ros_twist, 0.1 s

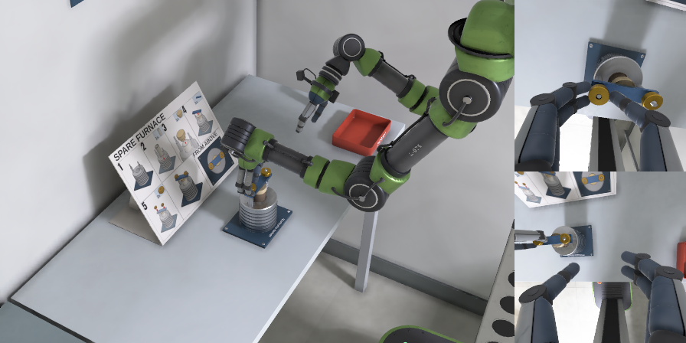R 541 -56 283, 31 11 -94, -2 -99 -13, 60, tips 0 -39 145, 12 38 147, -12 38 147. L 610 142 172, 1 -1 -100, 4 -100 1, 25, tips 0 21 144, 12 -21 145, -12 -21 145. Base. Camera -64 1462 1484, 34 -68 -65, -89 -45 1

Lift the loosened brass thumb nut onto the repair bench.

right_twist: {linear: {x: 0.000, y: 0.000, z: 0.000}, angular: {x: 0.00, y: 0.00, z: 0.00}}
right_gripper: {position: 0.060}
right_thumb: {thumb_x: 0.000, thumb_y: 0.000, thumb_z: 0.000}
right_index: {index_x: 0.000, index_y: 0.000, index_z: 0.000}
right_middle: {middle_x: 0.000, middle_y: 0.000, middle_z: 0.000}
left_twist: {linear: {x: 0.000, y: 0.000, z: 0.000}, angular: {x: 0.00, y: 0.00, z: 0.00}}
left_gripper: {position: 0.042}
left_thumb: {thumb_x: 0.000, thumb_y: 0.000, thumb_z: 0.000}
left_index: {index_x: 0.000, index_y: 0.000, index_z: 0.000}
left_middle: {middle_x: 0.000, middle_y: 0.000, middle_z: 0.000}
cmd_vel: {linear: {x: 0.000, y: 0.000}, angular: {z: 0.00}}
